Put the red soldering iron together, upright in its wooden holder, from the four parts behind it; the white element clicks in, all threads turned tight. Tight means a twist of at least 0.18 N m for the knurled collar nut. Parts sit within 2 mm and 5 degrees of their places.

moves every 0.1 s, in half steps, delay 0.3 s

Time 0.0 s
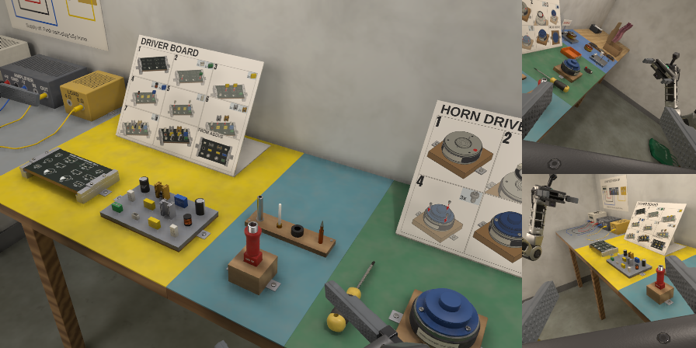C533 R504592326450508586586489550110e487639254 L407578414595512470475469408110e339637403

hold
B505500503
B519500509
B534500516
B544501521
B544501522
L498500500 B536501517
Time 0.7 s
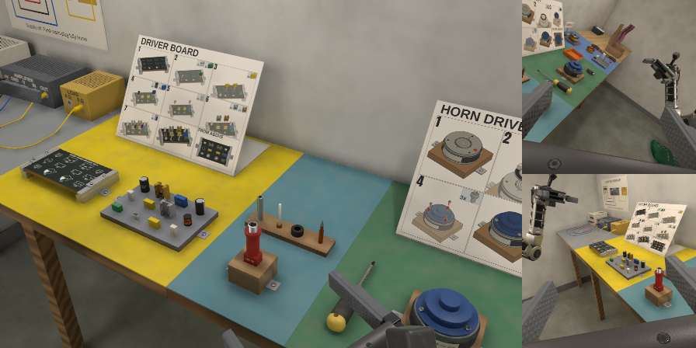C533 R508592335448508585584489552110e493639262 L409578420595512472477469408110e341637408

B520500509
hold
hold
hold
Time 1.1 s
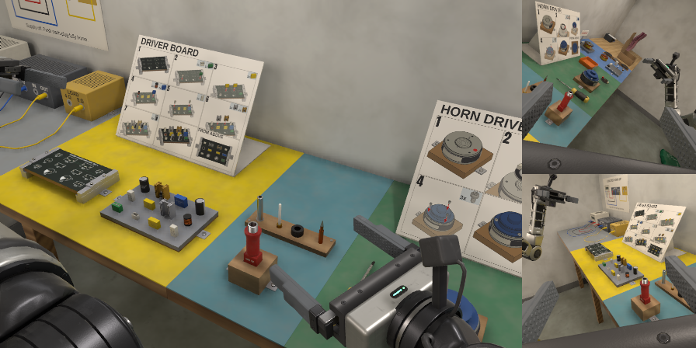C533 R517592354444508582582489557110e505639279 L414579434597512477482468407110e346637417

hold
hold
hold
R504504508498502500460 L514508503502498502460
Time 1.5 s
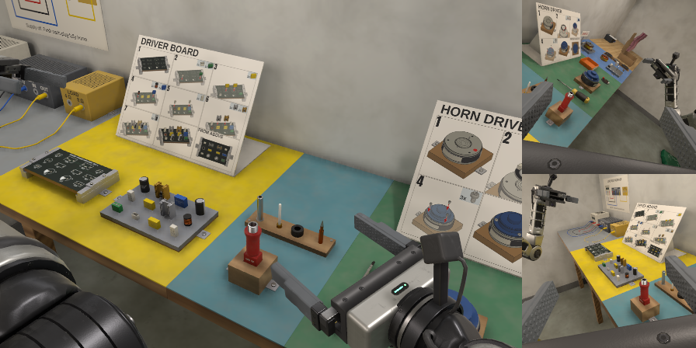C533 R516592352444508582582489557110e505639278 L413578433597512477482469407110e346637416

R507508520494504500460 L532518507502494506460
R509510526492506498460 L558532512504488510460
R509510530492508498460 L577542517505482514460
R513514538488512498500 L589548521505480516470
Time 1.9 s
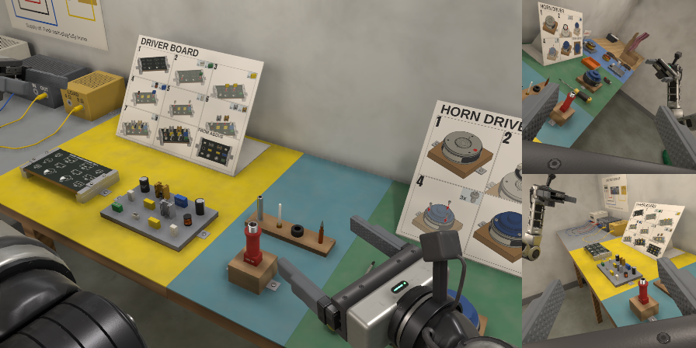C533 R517593355445509583582490556070e505638279 L416580433597514479484469406070e346637417

R516520547486514497500 L591550521505480518500
R518520553484514497500 L591552521505480518500e529492523
R518520553484514497500 L591552521505480518500e543496524
R520520553484514497500 L593550521505480518500e553496524
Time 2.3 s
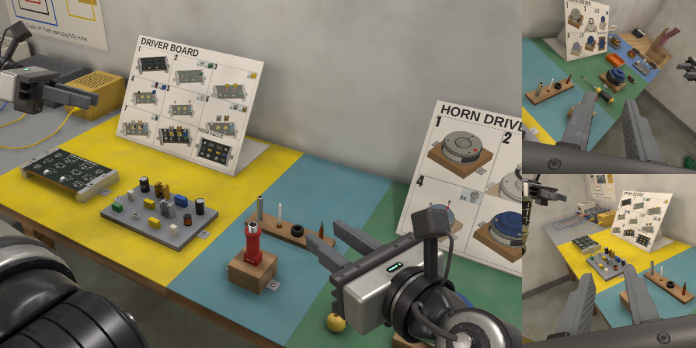C533 R520596363452518586587493550030e509636279 L435590438596526493501472404028e348635419

R520522553484514497500 L591550521505478518500e561496522
R520522553484516497500 L591550523505478516500e569500519
R518520553484516497500 L591552523505480516500e578500513
R518520553484514497500 L591552521507480518500e582500507
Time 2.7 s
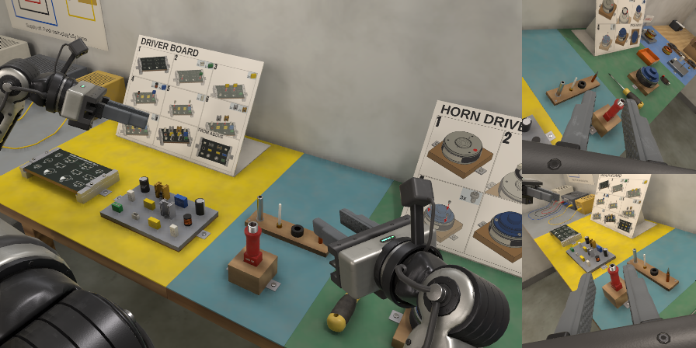C533 R524601375461529587591496541030e515630280 L456602442591540508519477405028e359634424

R520522553486514497500 L589552519507480518500
R520526551486514497500 L587554519505480516500
R518530549486514497500 L583558521505482516500
R516534549486514497500 L579562519503482514500
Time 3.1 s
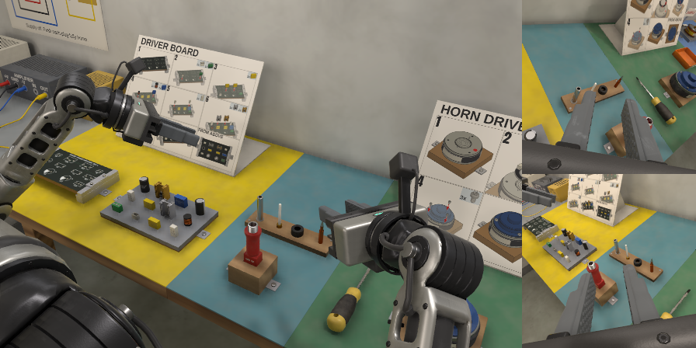C533 R528606387472540587595499532030e522624283 L476613447583550523535485408028e377634426

R516536547488512498500 L575564517503484514500
R514536543490510498500 L574568515504486512500
R513538538490508500500 L570572515504488510500e548484496
R509534530492506500500 L562572512504488510500e536468511
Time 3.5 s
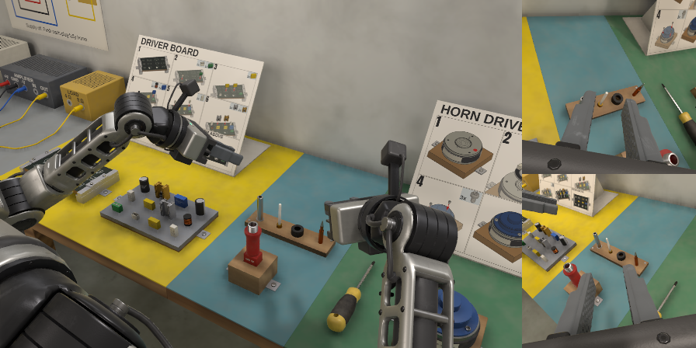C533 R532613397481550585597500522030e526621290 L493626451573558535548493412028e393633424

R507528522494506498500 L554570514504490508500e531462515
R505522516 L540556509502494504500e526470511
R504518512498502500500 L524538507500496502500e518480507
R502510508498502500500 L510518504e510488504
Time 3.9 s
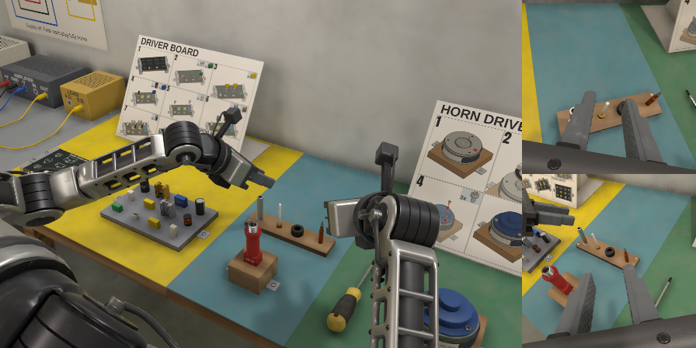C533 R534620404486555582599500517030e526623297 L507642454565562543555499417028e402628425

L504506502
R500500500 L500502500
hold
hold
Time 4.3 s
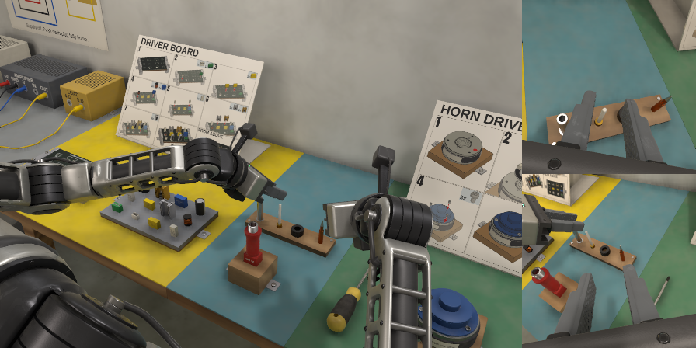C533 R535623406487556582599500516030e526624298 L510647455564563544557500418028e404625425

hold
L502510502
L506522502e504494504
L510538504e506490506
L512546510502498500500
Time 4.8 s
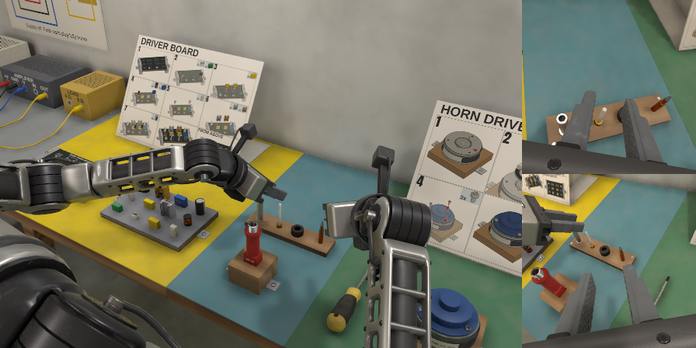C533 R534623406487556582599500516030e526624298 L511648455564563544557500418028e404625425

L512550508
L512548506
L508536506
L506522504
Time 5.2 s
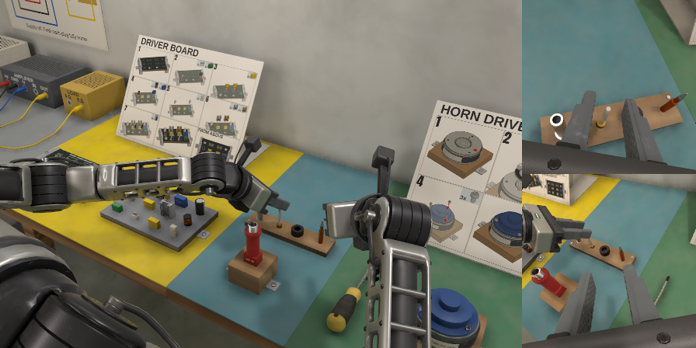C533 R535623406487556582599500516030e526624298 L513657457564563545557500418028e406625424

L502510502
hold
hold
hold
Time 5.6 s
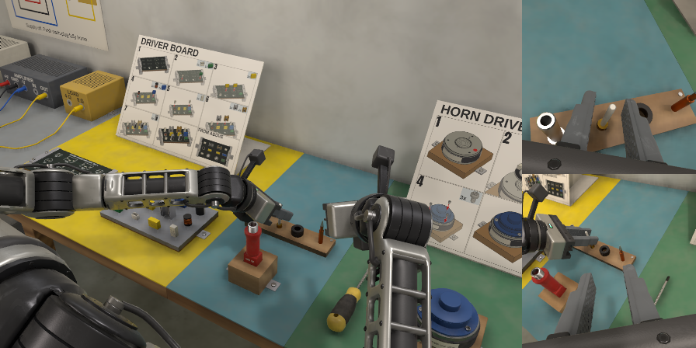C533 R535623406487556582599500516030e526624298 L514663458564563545557501418028e408626423

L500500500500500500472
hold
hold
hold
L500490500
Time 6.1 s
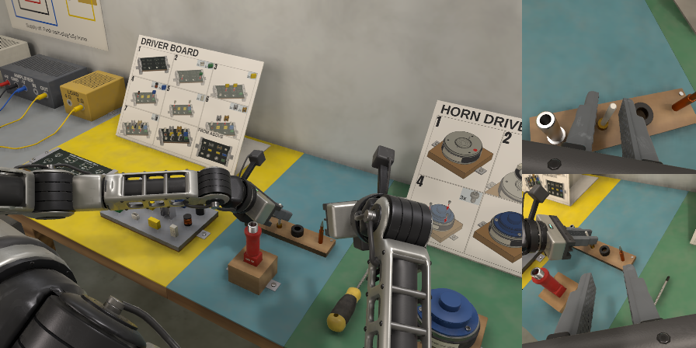C533 R535623406487556582599500516030e526624298 L514663457564563545557501418005e408626423

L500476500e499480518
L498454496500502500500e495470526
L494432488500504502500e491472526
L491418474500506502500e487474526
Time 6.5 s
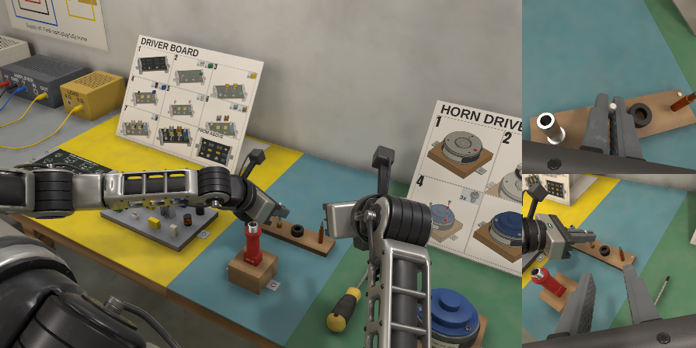C533 R535623406487556582599500516030e526624298 L515660457564563545557501418005e408624424

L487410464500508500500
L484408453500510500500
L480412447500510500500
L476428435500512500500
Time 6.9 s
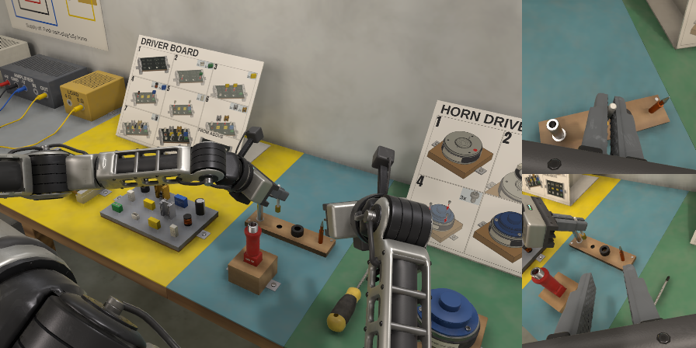C533 R535623406487556582599500516030e526624298 L512643452565563542553501416005e405618430

L471448419498514500500
L465472411498514500500
L463492407500512500500
L471510425500510500500
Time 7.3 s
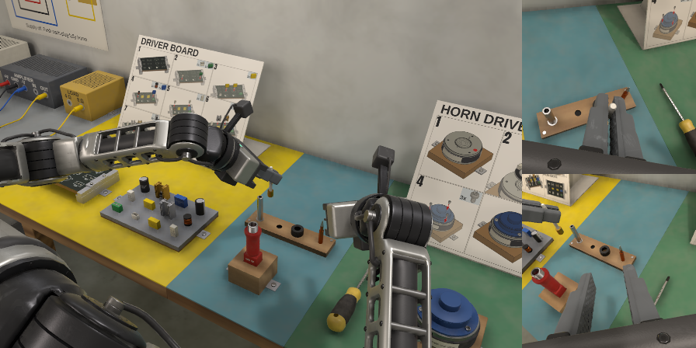C533 R535623406487556582599500516030e526624298 L507627438569563536546501411005e402615433

L484524457
L495524484
L498512494500502500500
hold
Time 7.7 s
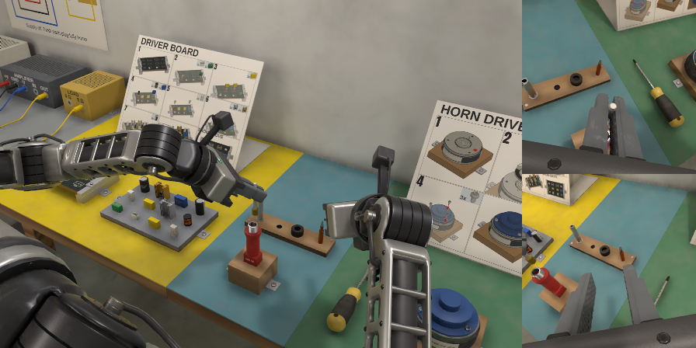C533 R534623406487556582599500516030e526624298 L501628422572562531539501408005e399619432

hold
hold
L502502500498500500500
L500506500498498500500
L500512500
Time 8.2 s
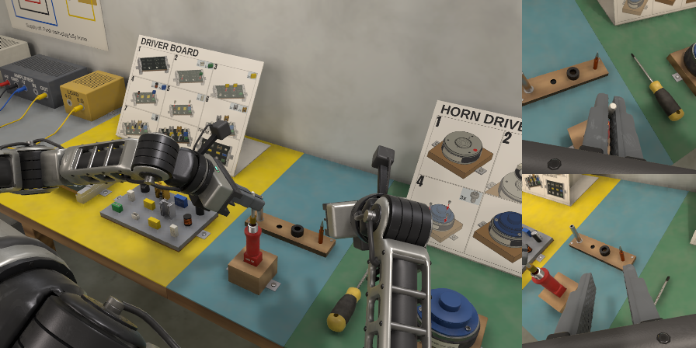C533 R535623406487556582599500516030e526624298 L501630422572562530538501408005e398619432

L500514500
L500510500
hold
hold
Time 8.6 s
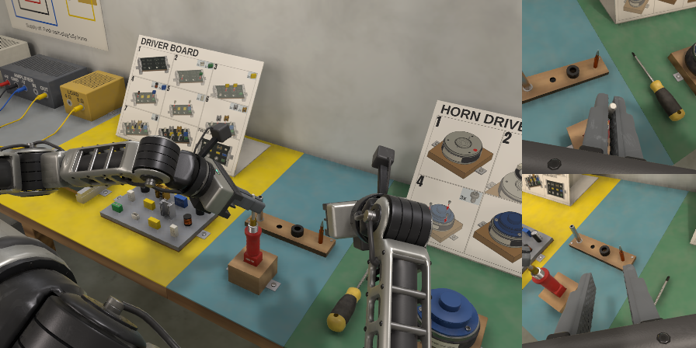C533 R535623406487556582599500516030e526624298 L501632422572563531539500408005e398620432

hold
L500506500
L500512500
L500518500
L500520500502502500500
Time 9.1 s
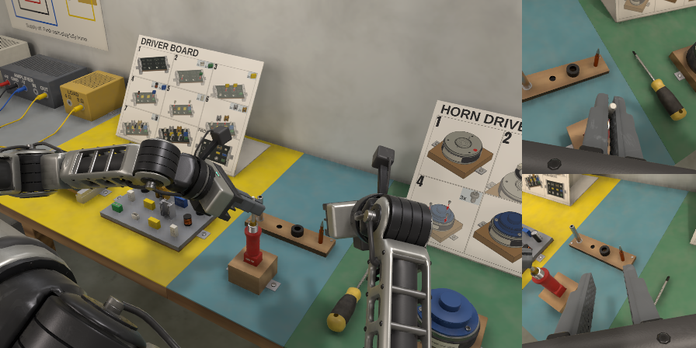C533 R535623406487556582599500516030e526624298 L501633422572563531539500408005e398621431

L498524500
L500528500
L500528500
L500526500
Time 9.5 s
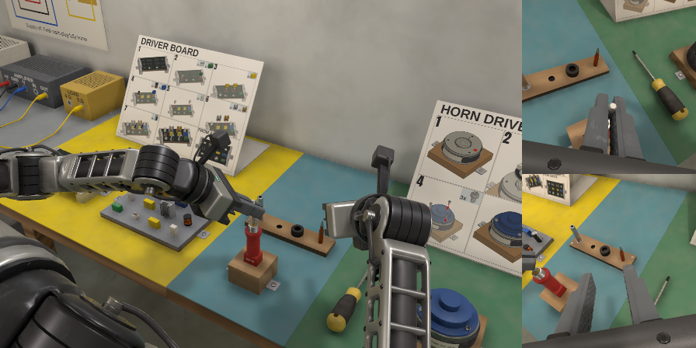C533 R534622406487556582599500516030e526624298 L501634421573561531538501408005e397622431

L502520502
L502512502
L500504500
L500496500
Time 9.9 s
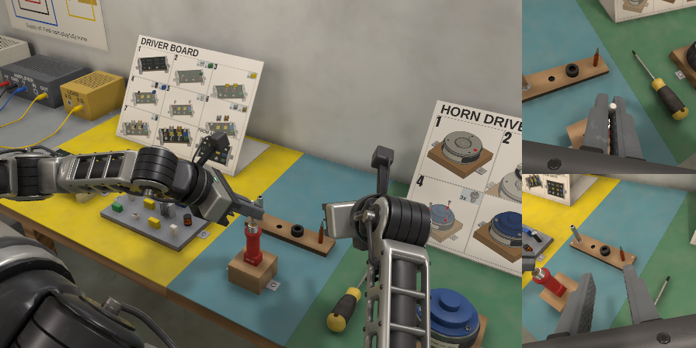C533 R534623406487556582599500516030e526624298 L500634421573561531538501408005e397622431

L502494500
hold
hold
hold
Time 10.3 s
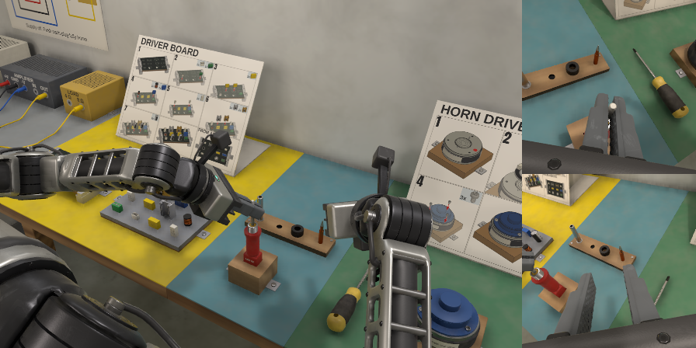C533 R535623406487556582599500516030e526624298 L501634421572563530538501408005e398621431

L500502500
L500506500
hold
hold
L500502500500500500525
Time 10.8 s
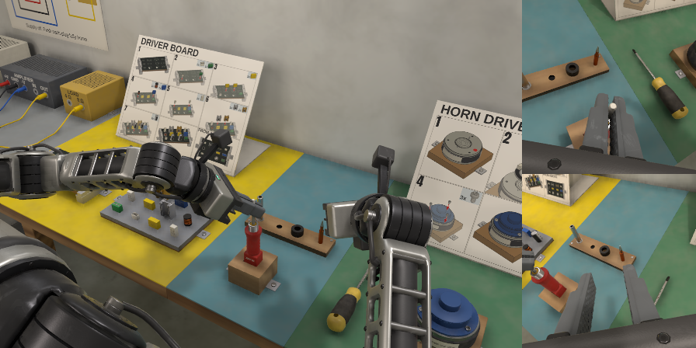C533 R535623406487556582599500516030e526624298 L501634421572563530538501408005e398622431

hold
hold
hold
R500502502 L498498500
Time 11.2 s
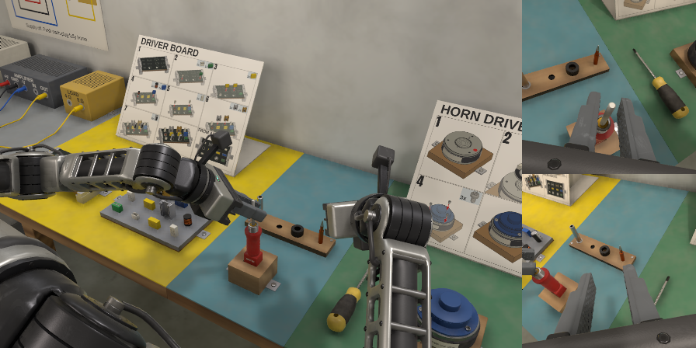C533 R535623406487556582599500516030e526624298 L501635421572563530538501408030e397622431

R500508510498504500500 L488490496
R499516522496508500500 L476480491
R498530542492514500500 L458466490
R498546560490520500500 L442458496500500498500
R497554570488524500500 L435466524500502496500
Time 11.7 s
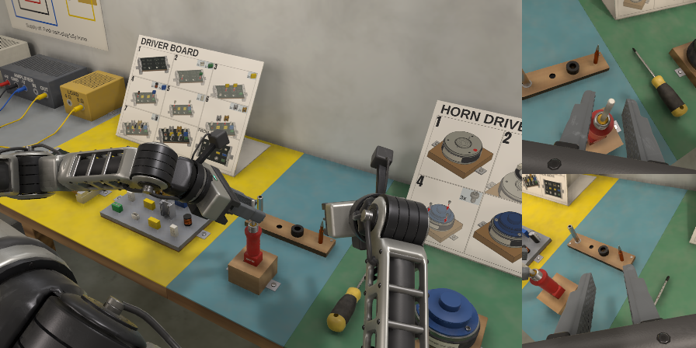C533 R535625408489557581599500513030e526624300 L498632420572563530538501408030e396621432

R497556572488524500500 L436478556500504496500
R497558572490520500500 L437486574502506496500
R498558568492516500500 L437488578502506494500e395474518
R496558564496512500500 L441490576502506494500
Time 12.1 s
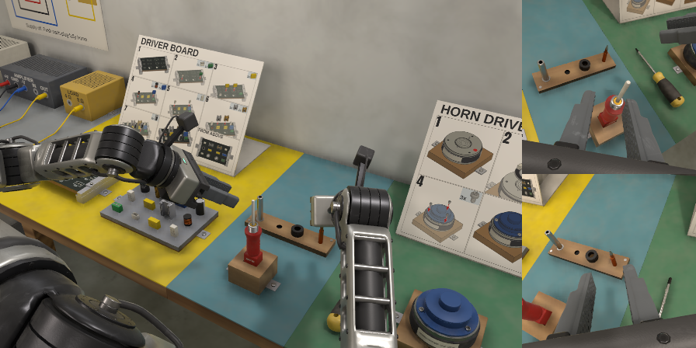C533 R534636423502564577600500497030e523628315 L485625425574561530537500407030e383619437

R496556556498508498500 L445490572502506494500
R497542540 L458494555
R497526526 L475494535500502498500
R500514512500500500500 L489498516
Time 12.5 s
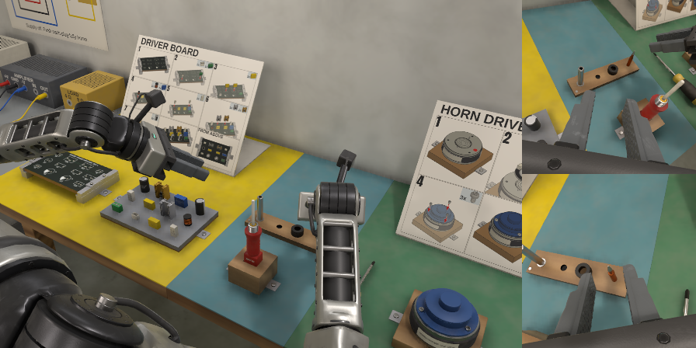C533 R533648437509567573599500488030e518631328 L472623442578557527533500405030e361614439

hold
L500500500
hold
R502502500 L500500500
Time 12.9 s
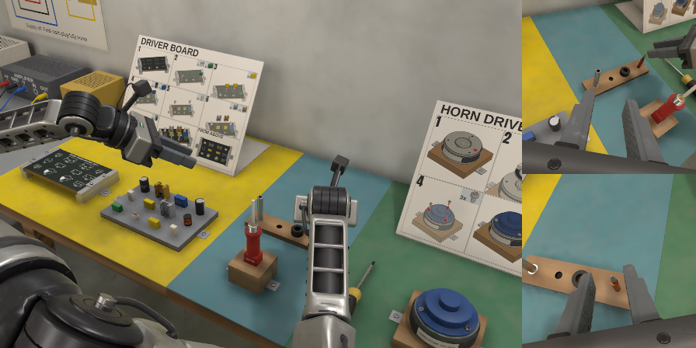C533 R533652440510567573599499487030e516632331 L468622447578556526532500405030e356612439

R502516504
R502532510
R501550514
R503558516
R501550514
